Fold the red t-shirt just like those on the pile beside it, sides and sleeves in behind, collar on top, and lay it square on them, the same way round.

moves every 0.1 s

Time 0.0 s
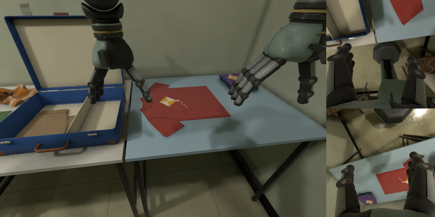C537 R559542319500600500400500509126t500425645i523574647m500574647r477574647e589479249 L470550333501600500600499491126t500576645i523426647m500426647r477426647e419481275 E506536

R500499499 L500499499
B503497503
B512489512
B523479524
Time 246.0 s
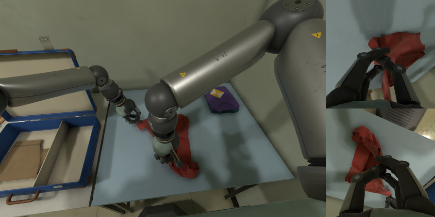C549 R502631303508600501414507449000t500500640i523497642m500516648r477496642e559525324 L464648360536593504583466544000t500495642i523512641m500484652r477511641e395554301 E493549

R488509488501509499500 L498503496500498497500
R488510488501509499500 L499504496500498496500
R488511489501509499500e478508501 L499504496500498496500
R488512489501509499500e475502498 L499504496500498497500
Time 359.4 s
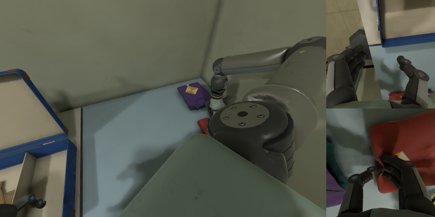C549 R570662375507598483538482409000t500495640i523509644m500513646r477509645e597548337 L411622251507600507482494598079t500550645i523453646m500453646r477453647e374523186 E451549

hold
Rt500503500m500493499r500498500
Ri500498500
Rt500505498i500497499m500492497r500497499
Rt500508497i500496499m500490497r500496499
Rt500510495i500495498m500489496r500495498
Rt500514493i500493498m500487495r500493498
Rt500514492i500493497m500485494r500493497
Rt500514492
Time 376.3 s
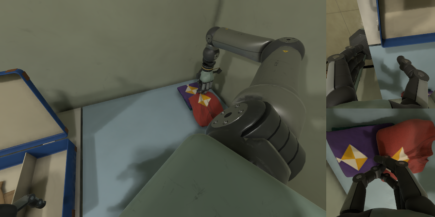C549 R556640410500600499539499408000t500503641i523494641m500516650r477494641e587552346 L412622251507600507482494598079t500550645i523453646m500453646r477453647e375523185 E451549

R495500510
R496499511502500501500e491510507
R495500511e490509507
R495500512502500500500e489507508
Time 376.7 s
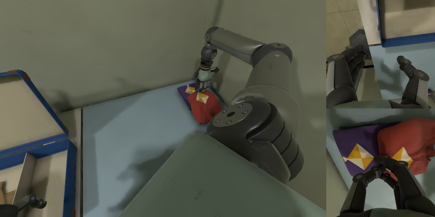C549 R554642415499600501539501408000t500503641i523494641m500516650r477494641e583557349 L412623251507600507482494598079t500550645i523453646m500453646r477453647e374523186 E451549

R494500513502500500500e489504508
R494499513502500500500
R494499513502500501500
R494501512502500501500
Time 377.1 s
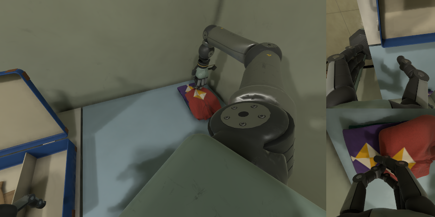C549 R551642422498600504539504408000t500503641i523494641m500516650r477494641e578558352 L412622251507600507482494598079t500550645i523453646m500453646r477453647e375523185 E451549

R495502513502500500500
R495502512502500500500
R494502512502500501500
R495502511502500501500
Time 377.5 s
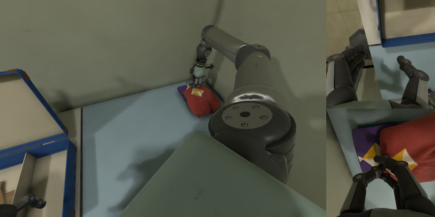C549 R548643428497600506539506408000t500503641i523494641m500516650r477494641e572561355 L412622251507600507482494598079t500550645i523453646m500453646r477453647e375523185 E451549

R495503510502500500500
R496503509502500500500
R496503509
R496503508502500500500
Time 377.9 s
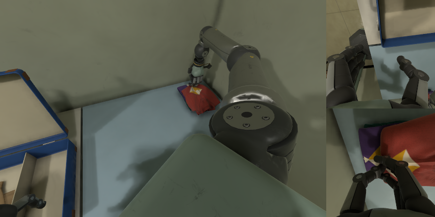C549 R547645432497600508539508408000t500503641i523494641m500516650r477494641e567563357 L412622251507600507482494598079t500550645i523453646m500453646r477453647e375523185 E451549

R497503507
R498502505
R498500503501500501500
hold
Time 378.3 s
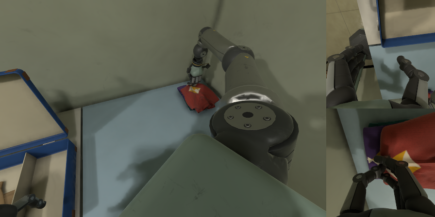C549 R546647435496600509539510408000t500503641i523494641m500516650r477494641e563563358 L412622251507600507482494598079t500550645i523453646m500453646r477453647e375523185 E451549

hold
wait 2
R500499498
R500499499
R499499501
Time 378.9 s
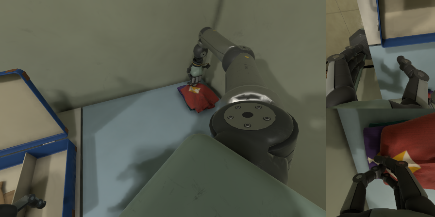C549 R546647435496600509539510408000t500503641i523494641m500516650r477494641e563563358 L412622251507600507482494598079t500550645i523453646m500453646r477453647e375523185 E451549

R498499503
R497500505501500500500
R497501505
R497501505502500501500
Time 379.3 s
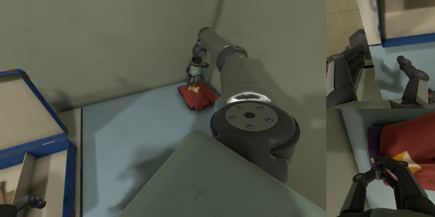C549 R544648438496599510539511408000t500503641i523494641m500516650r477494641e558564360 L412622251507600507482494598079t500550645i523453646m500453646r477453647e375523185 E451549

R497501506
R498502505
R497502505502500500500
R497502505
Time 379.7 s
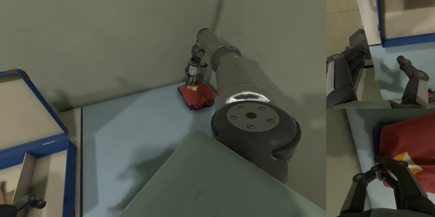C549 R543649441495599512539513409000t500503641i523494641m500516650r477494641e554564361 L412622251507600507482494598079t500550645i523453646m500453646r477453647e375523185 E451549

R499503504502500501500
R498503503502500501500
R499503502502500500500
R498503502
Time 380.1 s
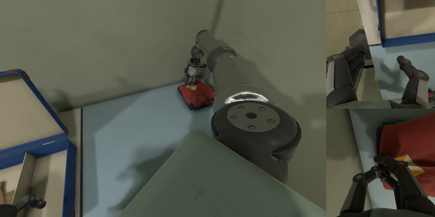C549 R543651443494599514538515409000t500503641i523494641m500516650r477494641e550565361 L412622251507600507482494598079t500550645i523453646m500453646r477453647e375523185 E451549

R499503501
R499502500501500501500
hold
hold
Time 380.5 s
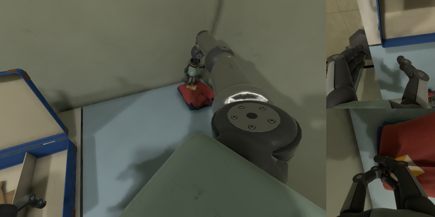C549 R543651444494599514538516409000t500503641i523494641m500516650r477494641e549565362 L412622252507600507482494598079t500550645i523453646m500453646r477453647e375523186 E451549

hold
hold
R499501500
Rt500509494i500502501m500477491r500502501
R499500501t500497500i500509504m500486494r500509504
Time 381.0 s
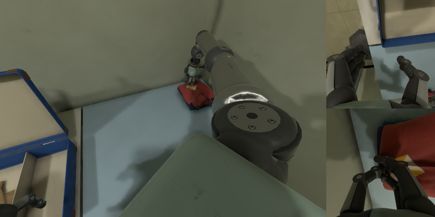C549 R542651444494599514538516409000t500503641i523495641m500517650r477494641e548565362 L412622251507600507482494598079t500550645i523453646m500453646r477453647e375523186 E451549

R499499501t500491504i500511505m500489496r500511505
R499498500t500486505i500513505m500494497r500514505
R500497499i500507503m500491497r500507503
R500496499t500486503i500509502m500495497r500509502
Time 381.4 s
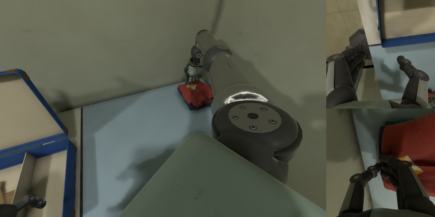C549 R542651444494599515538516409002t500492644i523505646m500512648r477506646e547564362 L412622251507600507482494598079t500550645i523453646m500453646r477453647e375523185 E451549

R500496498t500495501i500506502m500494497r500505501
R499495498t500496500i500510501m500498497r500509501
R500492498501500500500t500501499i500507501m500497497
R500490498t500497500i500510501m500501498r500510501
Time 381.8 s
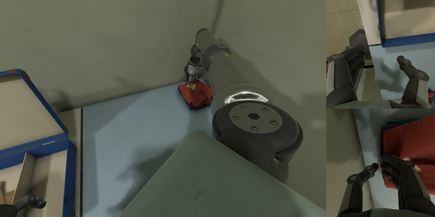C549 R542649445494599515539516409007t500486645i523512647m500511646r477512647e548564362 L412622251507600507482494598079t500550645i523453646m500453646r477453647e375523185 E451549

R501489497502500501500t500499499i500507500r500507500
R499488497t500496500i500508500m500504499r500509500
R501486496t500498500i500505500m500502499r500505500
R500486495t500495500i500507500m500505500r500507500
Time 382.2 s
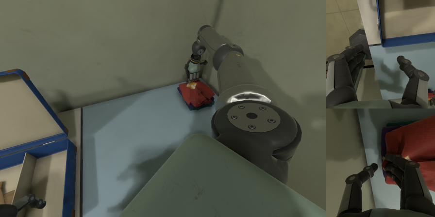C549 R542644444493598517538518409014t500484645i523520647m500516645r477520646e555563361 L412622251507600507482494598079t500550645i523453646m500453646r477453647e375523185 E451549

R501487494i500501500
R502487494t500493500i500501500m500506500r500507500
R501488493499500500500t500496500i500498500m500504500r500504500
R502488493498500499500t500494500i500502500m500507500
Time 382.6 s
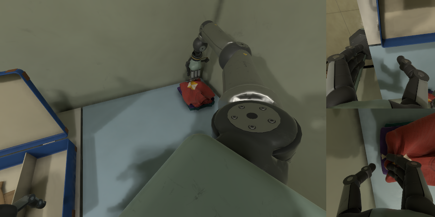C549 R543639443493598516538518409026t500478645i523522647m500522646r477526646e560561359 L412622251507600507482494598079t500550645i523453646m500453646r477453647e375523185 E451549

R502489492t500497500i500501500m500502501r500498500
R502490490499500499500t500494500i500505500m500504501r500501500
R504491489t500497500i500502500m500500501r500499500
R504491490498500500500t500495500i500505500m500503500r500503500e505493497
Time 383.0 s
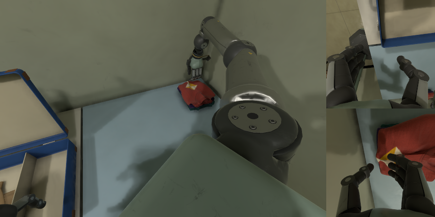C549 R544635439495599515539516409034t500474645i523525647m500526647r477526646e564559358 L412622251507600507482494598079t500550645i523453646m500453646r477453647e375523185 E451549

R503492489498500500500t500498500i500502500m500501500r500501500e506489499
R503492489t500496500i500504500m500504500r500504500e509491499
R504494488499500499500t500499500i500501500m500501500r500501500e509494498
R504495489498500500500t500496500i500504500m500504500r500504500e506493498
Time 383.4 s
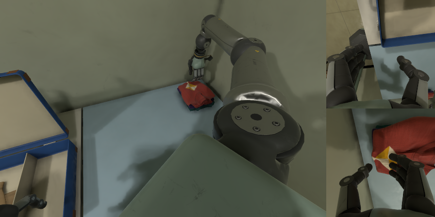C549 R545633435495599512539513409040t500470645i523528647m500528647r477528646e568556357 L412623251507600507482494598079t500550645i523453646m500453646r477453647e374524186 E451549

R503496490t500493500i500507500m500507500r500507500
Rt500490500i500509500m500509500r500509500
hold
R500499498
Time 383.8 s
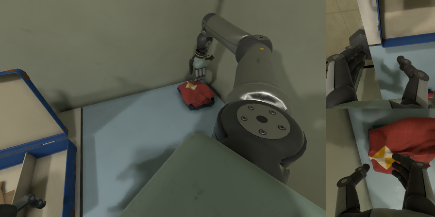C549 R546631433495599511539512409055t500463645i523536647m500536647r477536646e571554356 L412622251507600507482494598079t500550645i523453646m500453646r477453647e375523185 E451549

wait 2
Ri500501500
hold
R500498498500500499500
hold
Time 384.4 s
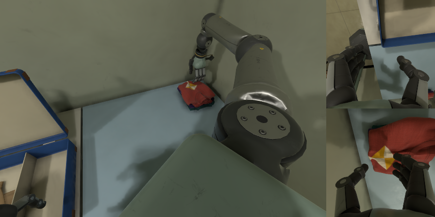C549 R546631433496599511539512409059t500461645i523537647m500537647r477537646e571554356 L412622251507600507482494598079t500550645i523453646m500453646r477453647e375523185 E451549

R500498498
hold
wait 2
R501499497500504501500
R502500495500508501500
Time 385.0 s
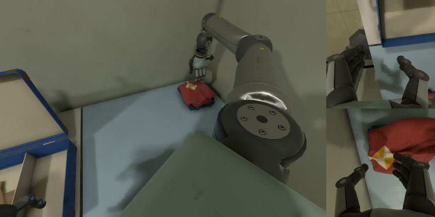C549 R546631433495599511536512408059t500461645i523538647m500537647r477537646e571554356 L412622251507600507482494598079t500550645i523453646m500453646r477453647e375523185 E451549

R502500493500509501500
R502500493500510502500
R503501493499511502500
R503501492499511501500
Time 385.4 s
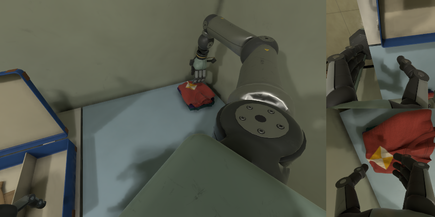C549 R548632430495599511522512403059t500461645i523538647m500537647r477537646e574554354 L412622251507600507482494598079t500550645i523453646m500453646r477453647e375523185 E451549

R502501492500511501500
R503501492500512502500
R503501491499513502500
R503501491499514502500
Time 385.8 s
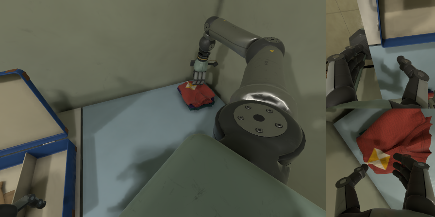C549 R549633427495599511503511401059t500461645i523538647m500537647r477537646e578554352 L412622251507600507482494598079t500550645i523453646m500453646r477453647e375523185 E451549

R504501491500514502500
R504501491500513502500
R504501491499514502500
R503501491499515502500
